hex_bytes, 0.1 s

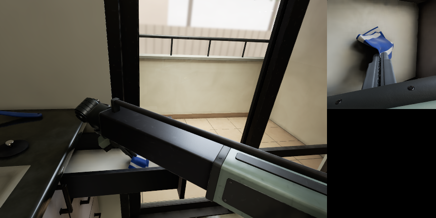R -102 482 573, 50 84 19, 78 -54 31, 2. Camera 1236, 2 43 90, 100 -5 0

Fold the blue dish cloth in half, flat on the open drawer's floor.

8277588088B57FA7FBFD1
